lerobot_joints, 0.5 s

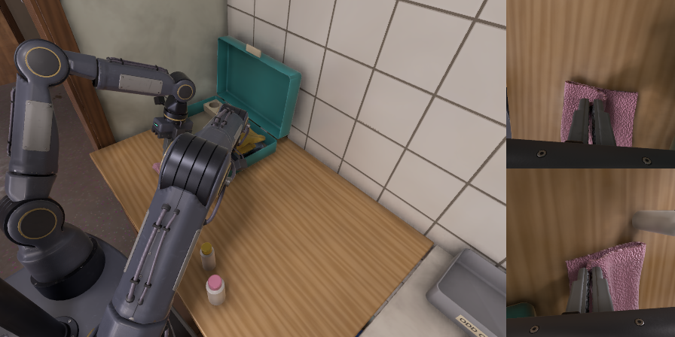R joints -30 53 -2 69 -2 85 -51, 449 42 33, -36 5 -93, -93 10 37, 4. L joints 7 33 14 85 -26 88 -78, 440 238 47, -36 3 -93, 93 -8 -36, 4. Torso joints 405. Base. Camera 125 -417 670, 52 48 -71, 70 -72 3
{"right_j1.pos": -30.2, "right_j2.pos": 53.1, "right_j3.pos": -1.8, "right_j4.pos": 68.8, "right_j5.pos": -2.4, "right_j6.pos": 84.9, "right_j7.pos": -50.5, "right_grip.pos": 3, "left_j1.pos": 6.8, "left_j2.pos": 33.0, "left_j3.pos": 14.1, "left_j4.pos": 85.1, "left_j5.pos": -25.6, "left_j6.pos": 88.3, "left_j7.pos": -78.0, "left_grip.pos": 4, "t1.pos": 404.8, "forward.pos": 0.0, "left.pos": 0.0, "turn_left.pos": 0.0}

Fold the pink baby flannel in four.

{"right_j1.pos": -30.2, "right_j2.pos": 53.7, "right_j3.pos": -1.9, "right_j4.pos": 68.3, "right_j5.pos": -2.5, "right_j6.pos": 85.4, "right_j7.pos": -50.4, "right_grip.pos": 3, "left_j1.pos": 6.8, "left_j2.pos": 36.8, "left_j3.pos": 13.4, "left_j4.pos": 82.4, "left_j5.pos": -26.5, "left_j6.pos": 88.2, "left_j7.pos": -78.1, "left_grip.pos": 4, "t1.pos": 404.8, "forward.pos": 0.0, "left.pos": 0.0, "turn_left.pos": 0.0}
